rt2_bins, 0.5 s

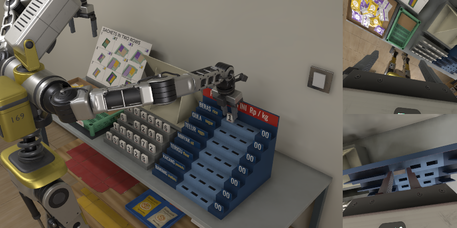R 610 -436 237, 26 -1 -97, 0 -100 1, 37. L 403 221 469, 0 0 -100, 30 -95 0, 110. Base. Camera -445 -1208 1043, 59 61 -53, 71 -70 -2

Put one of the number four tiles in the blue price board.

0 97 161 148 130 125 128 170 128 128 128 128 128 128 0 128 128 128
